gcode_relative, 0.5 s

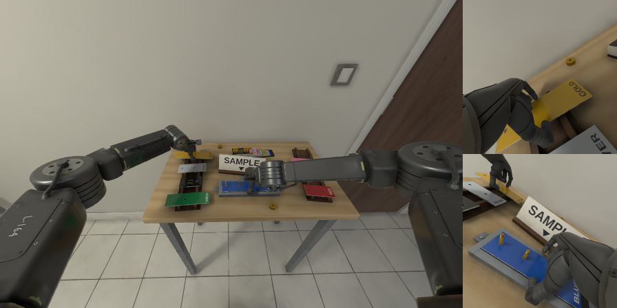R 529 -70 25, 0 24 -97, 100 0 0, 34, tips 13 7 92, 13 71 93, 5 38 54, -8 35 49, -17 32 46. L 714 160 26, 1 -16 -99, -100 -8 0, 29, tips 13 -11 91, 13 -68 92, 5 -38 54, -8 -34 49, -17 -33 45. Base. Camera 141 -2 507, 77 -2 -64, -2 -100 0

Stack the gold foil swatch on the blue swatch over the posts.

T1 G91 G1 X32.9 Y-76.4 Z45.9 A-1.1 B0.2 C-2.0 S33.0
T1 M100 (thumb) 0.1 1.1 0.2
T1 M100 (index) -1.0 -0.2 -1.0
T1 M100 (middle) 0.0 -1.0 7.4
T1 M100 (ring) -0.8 -0.3 5.1
T1 M100 (little) -0.5 0.0 1.7
T2 G91 G1 X-49.8 Y-60.0 Z63.3 A-0.5 B0.0 C-1.1 S13.3
